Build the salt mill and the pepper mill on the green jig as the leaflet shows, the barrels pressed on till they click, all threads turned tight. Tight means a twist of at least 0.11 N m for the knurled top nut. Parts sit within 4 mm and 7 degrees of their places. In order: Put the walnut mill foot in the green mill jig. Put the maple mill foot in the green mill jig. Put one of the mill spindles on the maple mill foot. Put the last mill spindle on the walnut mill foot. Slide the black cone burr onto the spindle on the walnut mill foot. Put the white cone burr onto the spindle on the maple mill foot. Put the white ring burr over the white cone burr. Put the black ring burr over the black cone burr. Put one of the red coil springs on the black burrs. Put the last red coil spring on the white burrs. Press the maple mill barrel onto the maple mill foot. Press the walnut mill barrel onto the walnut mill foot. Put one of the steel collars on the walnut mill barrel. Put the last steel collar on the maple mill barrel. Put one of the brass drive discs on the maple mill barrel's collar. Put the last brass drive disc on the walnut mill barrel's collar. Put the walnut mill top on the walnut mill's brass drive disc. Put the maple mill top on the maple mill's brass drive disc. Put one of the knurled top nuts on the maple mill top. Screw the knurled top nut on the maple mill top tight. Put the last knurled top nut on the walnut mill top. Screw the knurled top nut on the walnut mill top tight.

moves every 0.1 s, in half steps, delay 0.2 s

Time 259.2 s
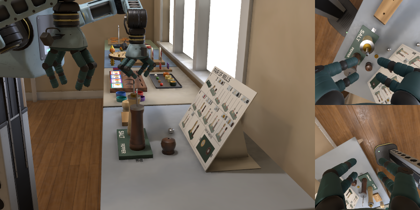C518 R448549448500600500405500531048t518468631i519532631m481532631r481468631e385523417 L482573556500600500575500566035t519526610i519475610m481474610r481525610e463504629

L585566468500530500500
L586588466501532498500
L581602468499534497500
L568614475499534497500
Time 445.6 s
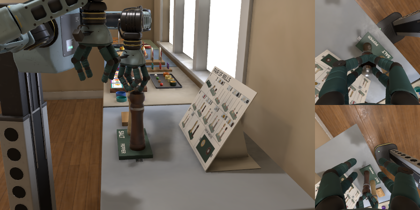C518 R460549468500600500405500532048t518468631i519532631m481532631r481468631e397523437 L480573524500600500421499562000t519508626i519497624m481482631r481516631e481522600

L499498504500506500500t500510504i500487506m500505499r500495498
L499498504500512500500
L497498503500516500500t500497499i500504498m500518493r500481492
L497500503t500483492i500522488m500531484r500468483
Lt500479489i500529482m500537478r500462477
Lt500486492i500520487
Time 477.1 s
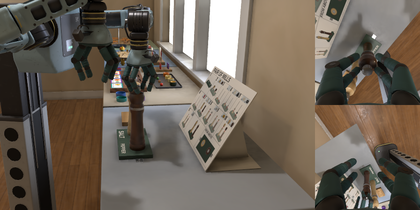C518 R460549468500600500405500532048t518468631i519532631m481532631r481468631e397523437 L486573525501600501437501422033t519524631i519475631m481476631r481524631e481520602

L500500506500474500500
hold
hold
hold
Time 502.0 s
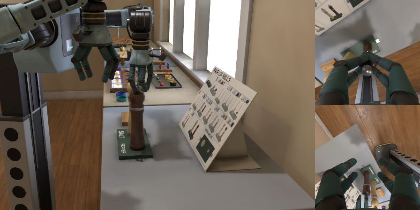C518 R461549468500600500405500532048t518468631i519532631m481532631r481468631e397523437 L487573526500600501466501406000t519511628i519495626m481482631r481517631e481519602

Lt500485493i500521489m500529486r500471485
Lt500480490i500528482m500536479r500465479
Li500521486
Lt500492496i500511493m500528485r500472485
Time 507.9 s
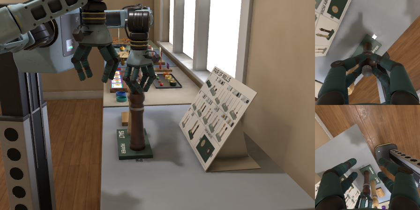C518 R460549468500600500405500532048t518468631i519532631m481532631r481468631e397523437 L486573524501600501428501430004t519512628i519492627m481482631r481517630e481519600

Lt500511502i500485503m500492501r500509501
hold
Lm500498500r500503500
Lt500499500i500499500
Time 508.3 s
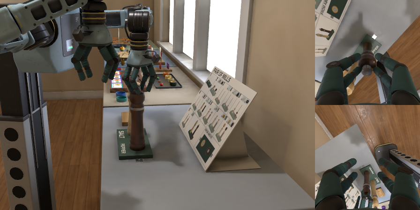C518 R460549467500600500405500532048t518468631i519532631m481532631r481468631e397523437 L486573524501600501428501431033t519525631i519476631m481476631r481524631e481519600

L499494502t500499500
L499488502
L497478503
L497466503497500501500
L497460503
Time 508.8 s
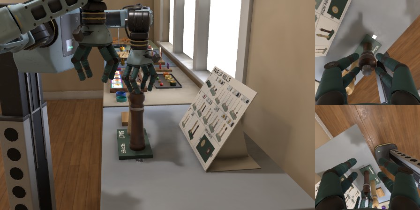C518 R461549468500600500405500532048t518468631i519532631m481532631r481468631e397523437 L486572524501600501428501431036t519526631i519474631m481474631r481526631e481519600

L499464504
L499474502
L499484502
hold
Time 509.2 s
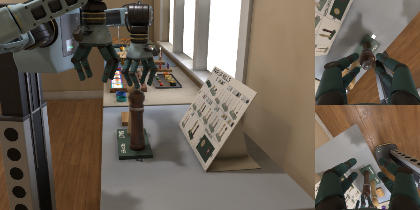C518 R460549468500600500405500532048t518468631i519533631m481532631r481468631e397523437 L486567524500600500428500431036t519526631i519474631m481474631r481526631e481517601

hold
L497498503
hold
Lt500505500i500495500m500495500r500505500
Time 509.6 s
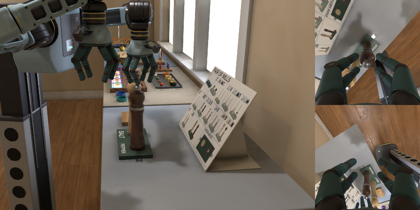C518 R460549467500600500405500532048t518468631i519532631m481532631r481468631e397523437 L486565524500600500428500431036t519526631i519474631m481474631r481526631e480516600

L498498512t500517500i500484500m500483500r500516500
L497496522500498500500t500528500i500472500m500472500r500528500
L496490549500494500500t500534500i500467501m500466500r500533500
L494484578500490500500i500473499m500473499r500526499
L493478606500488500500t500513499i500484499r500516499
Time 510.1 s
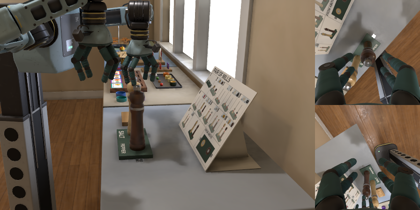C518 R460549467500600500405500532048t518468631i519532631m481532631r481468631e397523437 L486565526500600500428500430076t519547632i519455632m481455632r481545632e481516602

L493476625500486500500
L494474633499484502500
L492474639501482503500
L492476639502482501500
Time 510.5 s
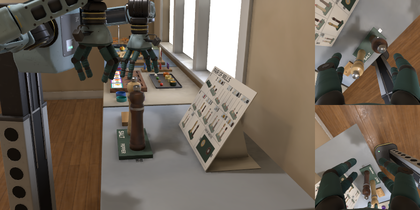C518 R461549468500600500405500532048t518468631i519532631m481532631r481468631e397523437 L485562542500600499433500426112t519566631i519434631m481434631r481566631e484515616

L491478638502482501500
L490482640502484501500
L492484641502484501500
L492486641502484501500
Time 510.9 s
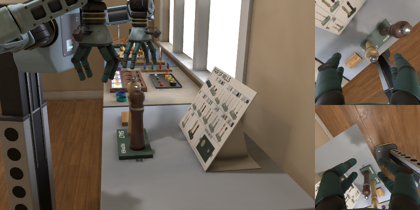C518 R460549468500600500405500532048t518468631i519532631m481532631r481468631e397523437 L484558564500600499441499419112t519566631i519434631m481434631r481566631e482515638

L492486641502482501500
L492486641504482501500
L492486641503482503500
L492486641501484503500
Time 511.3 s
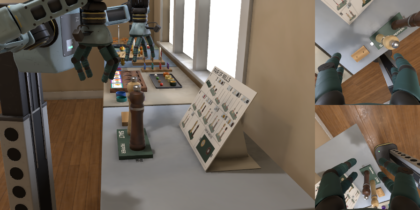C518 R461549468500600500405500532048t518468631i519532631m481532631r481468631e397524437 L483555586501600499449499414112t519566631i519434631m481434631r481566631e474516659

L492486641502484501500
L492486641502484501500
L490486640502482501500
L490486640502482501500
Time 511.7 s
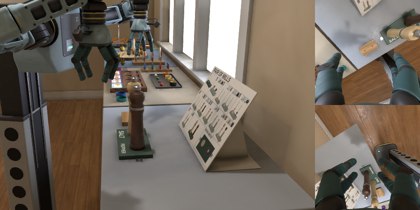C518 R461549468500600500405500532048t518468631i519532631m481532631r481468631e397523437 L482553609500600499457499410112t519566631i519434631m481434631r481566631e458518677

L490486640502482501500
L491486632502484501500
L492488622502486501500
L493490593502488501500
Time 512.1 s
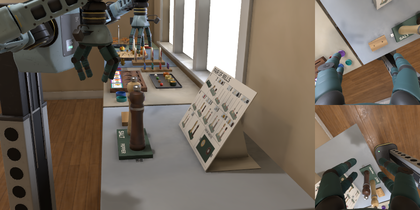C518 R460549468500600500405500532048t518468631i519532631m481532631r481468631e397523437 L481551631500600498466499406112t519566631i519434631m481434631r481566631e438520688

L495492564
L496496537
hold
hold
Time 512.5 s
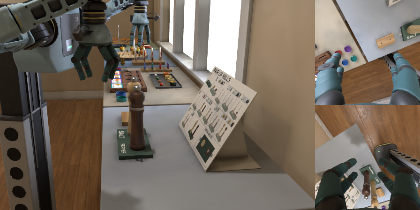C518 R460549468500600500405500532048t518468631i519532631m481532631r481468631e397523437 L480550646500600498472499404112t519566631i519434631m481434631r481566631e424521691

hold
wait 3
L499500497
hold
L499500497
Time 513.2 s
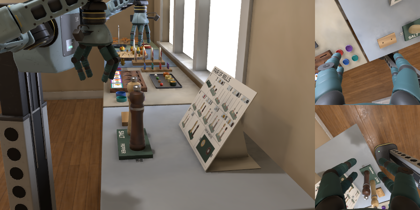C518 R461549468500600500405500532048t518468631i519532631m481532631r481468631e397523437 L480550647500600499472499404112t519566631i519434631m481434631r481566631e423521691

hold
hold
hold
hold
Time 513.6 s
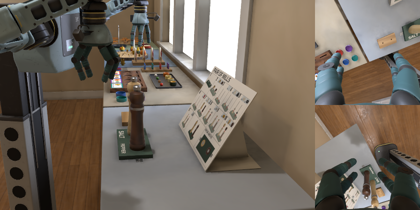C518 R461549468500600500405500532048t518468631i519532631m481532631r481468631e397523437 L480550647500600499472499404112t519566631i519434631m481434631r481566631e423521691

hold
hold
hold
hold
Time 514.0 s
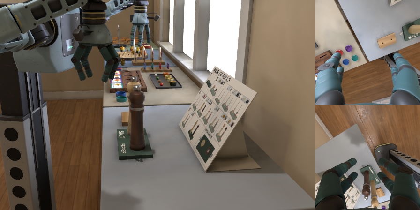C518 R461549468500600500405500532048t518468631i519532631m481532631r481468631e397523437 L480550647500600499472499404112t519566631i519434631m481434631r481566631e423521691

hold
hold
hold
hold
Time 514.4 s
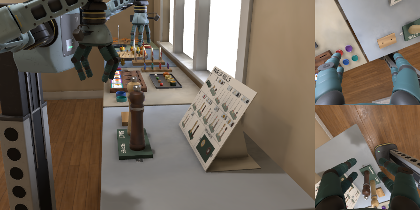C518 R461549468500600500405500532048t518468631i519532631m481532631r481468631e397523437 L480550646500600499472499404112t519566631i519434631m481434631r481566631e423521691

done
